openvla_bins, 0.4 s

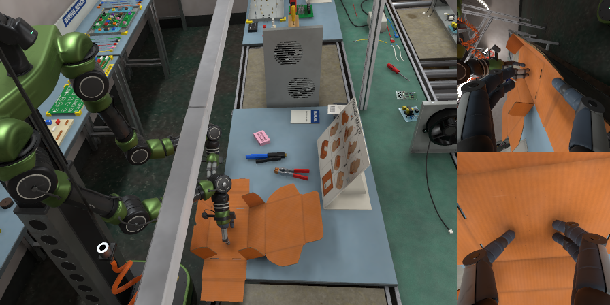R -1 323 1584, 17 71 68, 8 -70 71, 60, tips 0 -40 146, 12 38 146, -12 38 147. L -70 139 1730, 1 89 -46, 7 46 89, 60, tips 0 39 146, 12 -38 147, -12 -38 146. Base. Camera 1342, -11 -72 -69

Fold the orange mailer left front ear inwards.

127 128 128 128 128 128 118 128 128 128 128 128 128 128 128 128 120 139 108 135 124 112 121 128 128 128 128 128 128 128 128 128 128 128 128
